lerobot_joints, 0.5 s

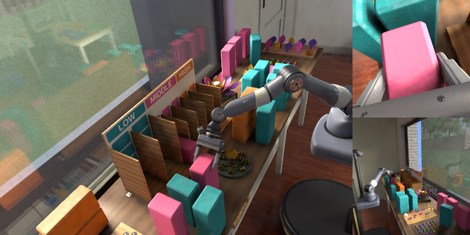R joints -44 63 40 -139 -51 -66, 514 597 213, -1 70 -71, 100 2 0, 81. Torso joints 576. Base. Camera 42 1259 1094, 53 -60 -60, -81 -56 -16
{"j1.pos": -43.9, "j2.pos": 62.8, "j3.pos": 39.7, "j4.pos": -139.0, "j5.pos": -51.4, "j6.pos": -65.8, "grip.pos": 74, "t1.pos": 575.7, "forward.pos": 0.0, "left.pos": 0.0, "turn_left.pos": 0.0}

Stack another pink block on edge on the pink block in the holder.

{"j1.pos": -43.9, "j2.pos": 62.9, "j3.pos": 39.6, "j4.pos": -139.1, "j5.pos": -51.5, "j6.pos": -65.7, "grip.pos": 47, "t1.pos": 575.7, "forward.pos": 0.0, "left.pos": 0.2, "turn_left.pos": 0.0}
